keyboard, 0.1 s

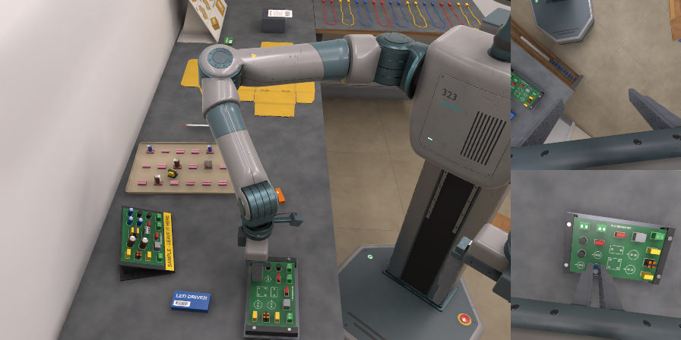R 11 941 634, 1 100 0, -6 0 -100, 12. L 349 630 337, 0 100 0, 73 0 -69, 128. Base. Camera 992, 0 68 73, 100 -1 0

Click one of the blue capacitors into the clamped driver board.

R> f3 x12
